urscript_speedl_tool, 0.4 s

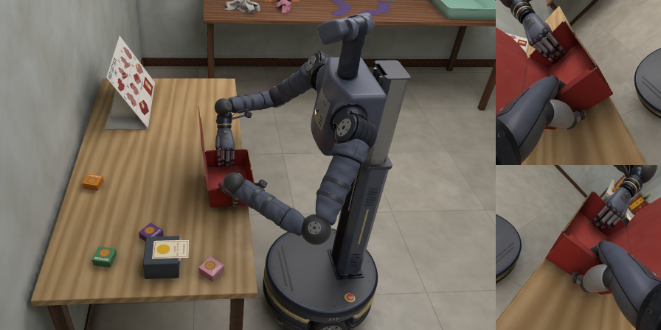R -29 1253 1589, -1 100 -7, 15 -7 -99, 5, tips 16 45 122, 21 65 125, 5 66 124, -12 65 122, -27 87 110. L -2 1258 1343, -1 100 3, 12 3 -99, 5, tips 16 -41 124, 21 -60 125, 4 -61 124, -13 -63 121, -27 -61 109. Base. Camera 2069, 3 62 78, 100 -4 0

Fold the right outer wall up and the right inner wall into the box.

speedl(in_tool([0.000, 0.000, 0.000, 0.00, 0.00, 0.00]), a=5) # right
rq_move(255) # right
set_thumb([0.000, 0.000, 0.000]) # right
set_index([0.000, 0.000, 0.000]) # right
set_middle([0.000, 0.000, 0.000]) # right
set_ring([0.000, 0.000, 0.000]) # right
set_little([0.000, 0.000, 0.000]) # right
speedl(in_tool([0.004, 0.002, 0.001, 0.00, 0.00, 0.00]), a=5) # left
rq_move(255) # left
set_thumb([0.000, 0.000, 0.000]) # left
set_index([0.000, 0.000, 0.000]) # left
set_middle([0.000, 0.000, 0.000]) # left
set_ring([0.000, 0.000, 0.000]) # left
set_little([0.000, 0.000, 0.000]) # left
set_base([0.000, 0.000, 0.000])
